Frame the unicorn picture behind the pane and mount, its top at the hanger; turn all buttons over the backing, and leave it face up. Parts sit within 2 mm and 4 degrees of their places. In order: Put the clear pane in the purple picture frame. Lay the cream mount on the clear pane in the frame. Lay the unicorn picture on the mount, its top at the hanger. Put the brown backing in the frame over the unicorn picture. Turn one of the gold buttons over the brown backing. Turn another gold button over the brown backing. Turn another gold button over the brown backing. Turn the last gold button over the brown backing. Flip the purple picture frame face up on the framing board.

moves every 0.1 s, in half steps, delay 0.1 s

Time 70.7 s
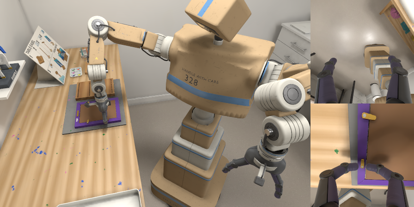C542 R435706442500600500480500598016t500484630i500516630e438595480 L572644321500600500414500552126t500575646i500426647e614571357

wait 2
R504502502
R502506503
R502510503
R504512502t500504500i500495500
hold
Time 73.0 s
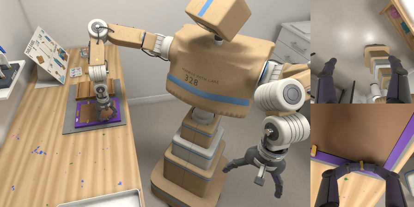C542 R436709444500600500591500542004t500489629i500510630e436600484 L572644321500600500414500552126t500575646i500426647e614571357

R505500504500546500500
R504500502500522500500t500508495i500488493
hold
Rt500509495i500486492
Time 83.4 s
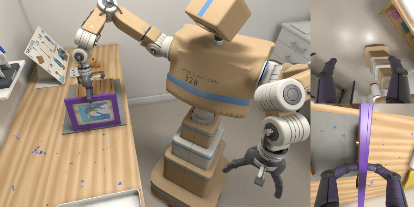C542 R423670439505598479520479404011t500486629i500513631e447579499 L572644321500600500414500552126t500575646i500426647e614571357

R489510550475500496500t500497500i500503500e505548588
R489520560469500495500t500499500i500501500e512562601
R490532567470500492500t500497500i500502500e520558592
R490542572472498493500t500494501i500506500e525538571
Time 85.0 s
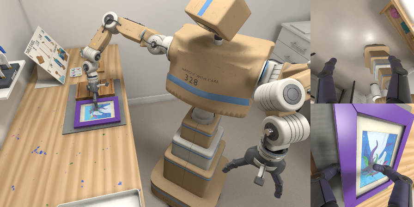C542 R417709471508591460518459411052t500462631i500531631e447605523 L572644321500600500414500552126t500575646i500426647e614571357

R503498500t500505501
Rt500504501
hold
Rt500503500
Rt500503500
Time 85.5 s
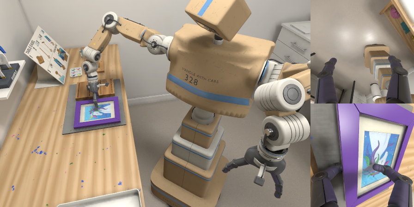C542 R417709471508592461519460410049t500466633i500531631e446605523 L572644321500600500414500552126t500575646i500426647e614571357

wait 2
R502498509500500500500
R500500517501500502500
R498500521506500501500
R499496518508500501500t500498500
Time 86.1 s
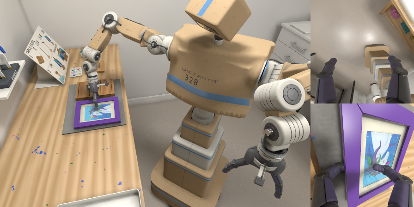C542 R416709473508592462519461410045t500470633i500531631e447605523 L572644321500600500414500552126t500575646i500426647e614571357

R499492516510500503500
R499486513512500503500t500498500
R502470509515500504500t500499499
R504450505515500504500t500499498
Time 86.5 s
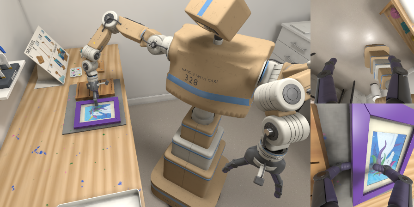C542 R415708476507595468519468407047t500468633i500531631e447604523 L572644321500600500414500552126t500575646i500426647e614571357

R504424499521500505500t500501498
R504406495524500505500t500501498
R504400492525500504500
R505408494522500503500
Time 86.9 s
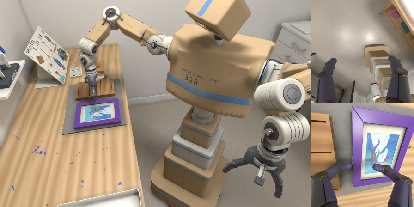C542 R415695476503598482520481404047t500468631i500531631e448598523 L572644321500600500414500552126t500575646i500426647e614571357

R505430496517500503500e495472474
R506456498511500502500e498474477
R504478499
hold
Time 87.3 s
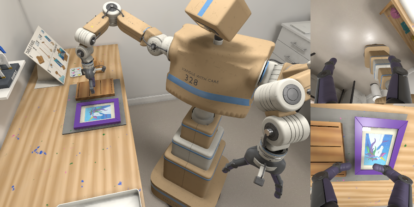C542 R416681476501600494520494402047t500468630i500531631e448592519 L572644321500600500414500552126t500575646i500426647e614571357

hold
hold
hold
hold
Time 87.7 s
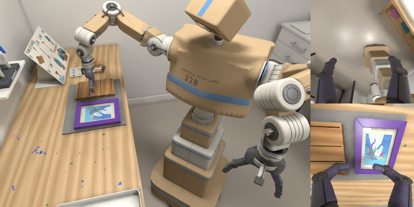C542 R416680476501600495520495402047t500468630i500531631e448591518 L572644321500600500414500552126t500575646i500426647e614571357

hold
hold
hold
hold
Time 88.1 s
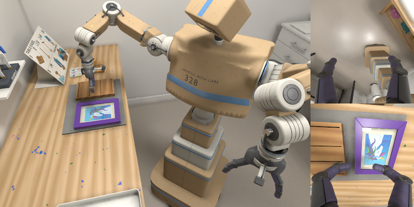C542 R416680476501600495520495402047t500468630i500531631e448591518 L572644321500600500414500552126t500575646i500426647e614571357

hold
hold
hold
hold
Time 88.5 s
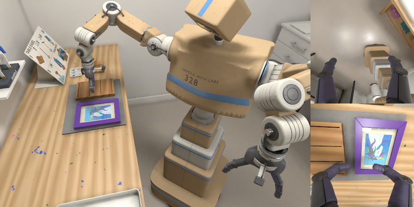C542 R416680476501600495520495402047t500468630i500531631e448591518 L572644321500600500414500552126t500575646i500426647e614571357

done
